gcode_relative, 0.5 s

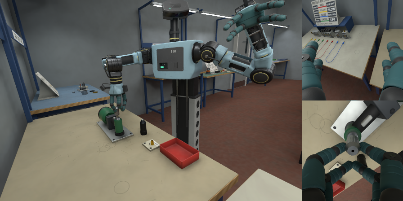R 497 -68 158, 0 0 -100, -90 -44 0, 17, tips 18 -16 131, 19 17 131, -19 5 127, -19 -6 127. L 375 455 482, 92 22 -34, 11 -95 -30, 112, tips 19 66 131, 19 -66 131, -19 -66 131, -19 66 131. Base. Camera 948 521 399, -74 -62 -27, -63 78 -6

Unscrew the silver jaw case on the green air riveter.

T1 G91 G1 X-1.0 Y-0.7 Z0.2 A-0.3 B-0.2 C2.5 S2.5
T1 M100 (thumb) -0.8 -12.4 4.6
T1 M100 (index) -1.5 17.8 8.2
T1 M100 (middle) 0.0 8.1 4.4
T1 M100 (ring) 0.0 -9.3 4.4
